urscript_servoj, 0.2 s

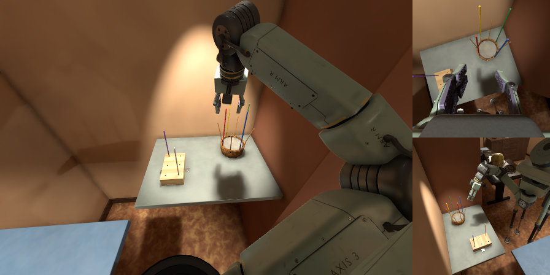R joints 95 111 -54 105 -81 101 -125, 614 -293 357, 37 -27 -89, -61 -79 -2, 60. Torso joints 614. Base. Head -24 38. Camera 235 -35 576, 72 -32 -62, -41 -91 0
servoj([1.6656, 1.9372, -0.9426, 1.8330, -1.4089, 1.7568, -2.1901])
rq_move(127)
set_torso([0.614])
set_base([0.000, 0.000, 0.0000])
set_head([-0.4218, 0.6676])

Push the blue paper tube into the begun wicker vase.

halt
